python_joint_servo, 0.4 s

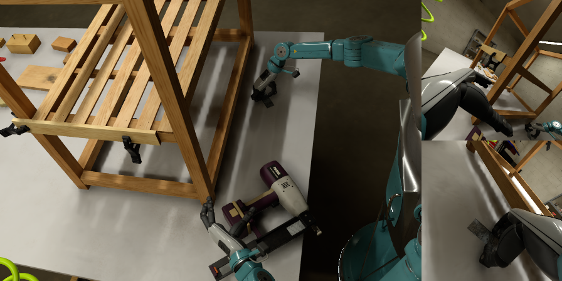R joints 57 49 -46 43 -80 53 117, 591 -471 -5, 0 0 -100, 83 56 0, 16, tips 17 24 106, 18 67 107, 6 44 74. L joints 33 25 3 104 87 -61 33, 565 173 289, 0 -98 -20, -99 2 -10, 96, tips 15 12 123, 21 -106 124, 4 -106 125. Torso joints 215. Camera 357 616 1210, 27 -55 -79, -96 -23 -16
right.servo_j([0.999, 0.853, -0.803, 0.751, -1.400, 0.923, 2.035])
right.gripper.move(0.016)
right.move_thumb(0.017, 0.024, 0.106)
right.move_index(0.018, 0.067, 0.107)
right.move_middle(0.006, 0.044, 0.074)
left.servo_j([0.575, 0.444, 0.053, 1.808, 1.515, -1.073, 0.571])
left.gripper.move(0.096)
left.move_thumb(0.015, 0.012, 0.123)
left.move_index(0.021, -0.106, 0.124)
left.move_middle(0.004, -0.106, 0.125)
torso.move(0.215)

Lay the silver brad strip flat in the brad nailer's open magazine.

right.servo_j([0.998, 0.855, -0.805, 0.753, -1.402, 0.924, 2.037])
right.gripper.move(0.001)
right.move_thumb(0.017, 0.029, 0.105)
right.move_index(0.018, 0.062, 0.106)
right.move_middle(0.006, 0.044, 0.071)
left.servo_j([0.577, 0.444, 0.052, 1.808, 1.514, -1.073, 0.572])
